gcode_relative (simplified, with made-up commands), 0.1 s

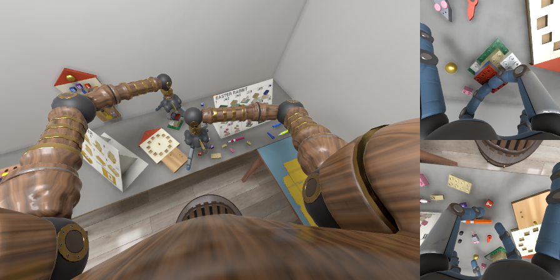R 485 -9 104, 0 0 -100, 48 88 0, 39, tips 0 -30 178, 146 0 158, 0 29 179, -146 0 158. L 785 118 67, 0 0 -100, -89 45 0, 0, tips 0 10 156, 142 0 161, 0 -8 155, -143 0 161. Base. Camera 97 -12 857, 49 -9 -87, -18 -98 0

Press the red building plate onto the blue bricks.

T1 G91 G1 X0.0 Y0.0 Z0.0 A0.0 B0.0 C0.0 S39.8
T2 G91 G1 X-0.2 Y0.0 Z-0.9 A0.0 B0.0 C0.0 S8.1
